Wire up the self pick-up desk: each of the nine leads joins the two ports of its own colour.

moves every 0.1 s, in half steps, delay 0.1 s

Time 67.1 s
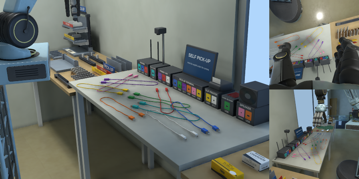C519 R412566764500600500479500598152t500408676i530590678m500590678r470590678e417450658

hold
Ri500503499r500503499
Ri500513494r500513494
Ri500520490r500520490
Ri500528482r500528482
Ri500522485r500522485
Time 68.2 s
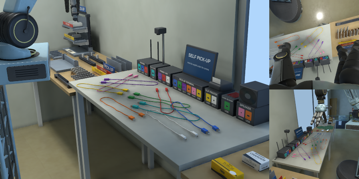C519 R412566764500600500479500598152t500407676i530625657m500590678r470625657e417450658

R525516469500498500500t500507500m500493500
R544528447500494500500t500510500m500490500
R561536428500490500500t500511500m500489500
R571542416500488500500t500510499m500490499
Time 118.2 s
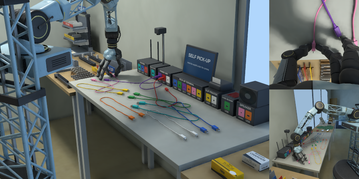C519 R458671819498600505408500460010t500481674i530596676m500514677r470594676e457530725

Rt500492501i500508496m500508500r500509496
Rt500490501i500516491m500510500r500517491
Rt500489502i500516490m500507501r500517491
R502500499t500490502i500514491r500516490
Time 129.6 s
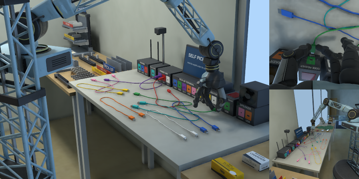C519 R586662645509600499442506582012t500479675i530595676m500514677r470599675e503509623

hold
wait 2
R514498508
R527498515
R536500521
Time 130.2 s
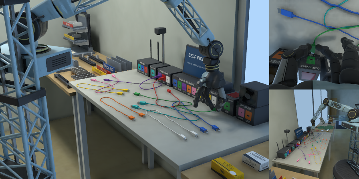C519 R587662646509600499443506582012t500479675i530595676m500514677r470599675e504511624

R533500520
R524500512
R515498507
R510498503
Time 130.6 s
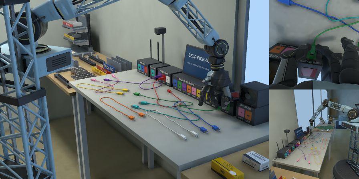C519 R593662649509600499443506582012t500479675i530595676m500514677r470599675e505515626

R508500504
hold
hold
hold
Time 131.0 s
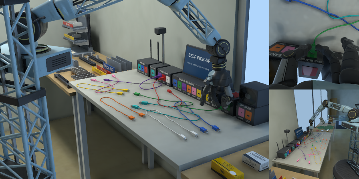C519 R594662650509600499443506582012t500479675i530595676m500514677r470599675e506516626

R503498503t500519492i500501499m500476489r500500499
R506500504t500528486i500502499m500462478r500501499
R508500505t500531483i500501499m500458474r500500499
R511500507t500532484r500497501
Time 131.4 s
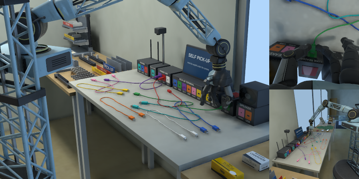C519 R595662650509600498443506582011t500480675i530596676m500514677r470599674e506516626

R514500508t500531484i500499500m500457474r500496502
R514500510r500496502
R517500511
R517498511
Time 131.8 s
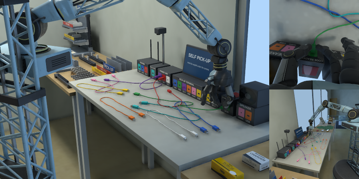C519 R596662650509600498442506581010t500481675i530595676m500515677r470597675e506518626

Rt500530485m500456472
hold
R509500507
R504500505
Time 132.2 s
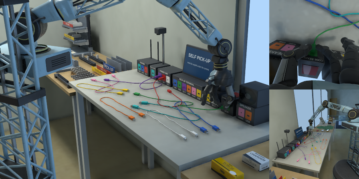C519 R596662650509600499441506581010t500481675i530595676m500515677r470596676e506518626

R499500503
R496500501
R496500501500502500500
hold
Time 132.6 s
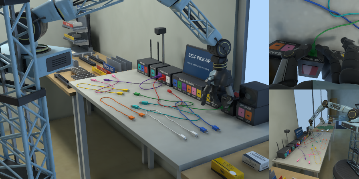C519 R596662650510600499442507581010t500481675i530595676m500514677r470596676e506517626

hold
Rt500516494m500476489
Rt500500499m500499500r500501500
Rt500499500m500501500r500501500
R498500501r500500499
Rt500500499m500500499r500499500
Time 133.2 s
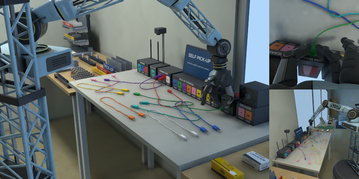C519 R596662650510600499442506581015t500478675i530595676m500516678r470596676e506517626

Rm500500499
Rt500499500m500501500
Rt500499500m500501500r500501500
Rm500501500
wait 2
R491480493t500501500r500499500
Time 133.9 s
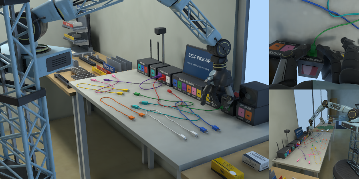C519 R595662650509600499442506581018t500477675i530595676m500518677r470596676e506517626

R481460488t500502500
R465436492502500499500t500501500i500508496m500502500r500508496
R450430508504498499500i500519490m500503500r500519490
R443438547506496498500t500499501i500520488m500503501r500520488
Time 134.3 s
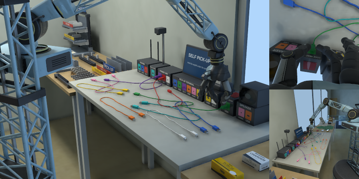C519 R589652649510599500442506581018t500478675i530602672m500519677r470603672e501504624

R442454584506496498500i500518488r500516489
R445470610507494497500i500513490
R447478614509494496500t500499500i500509493
R446484612511494496500r500506495
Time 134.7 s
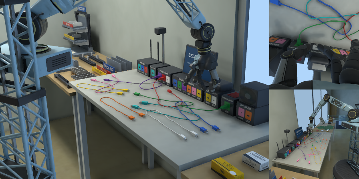C519 R578644669513599506439504579021t500477676i530622659m500521678r470615666e495493631

R445488610511494496500i500503498
R447494614511494496500
R447498614511492496500r500505495
R448502613511492494500
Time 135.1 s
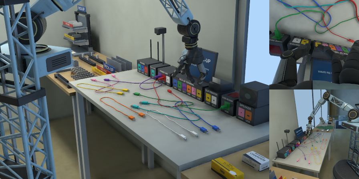C519 R567643692516598513436500577022t500476676i530623658m500521678r470616664e491489640

R448504611511492494500i500502498
R448508611511494496500i500502498r500506495
R448514611511494496500r500506495
R449522609509494496500
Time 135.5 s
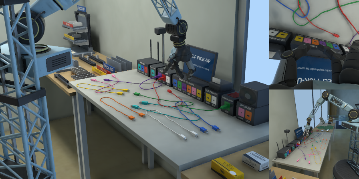C519 R557644715519596521432497573022t500476676i530623659m500521678r470617663e489489652

R450528606507494497500i500503497r500505496
R459538590507496497500r500505496
R468546569506496498500r500505496
R481550539504498499500r500504496
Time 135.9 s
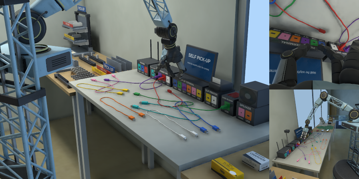C519 R549652733520594526430495571022t500476676i530623659m500521678r470622659e487494665

R492544518
R497528503r500503497
Rr500505496
hold
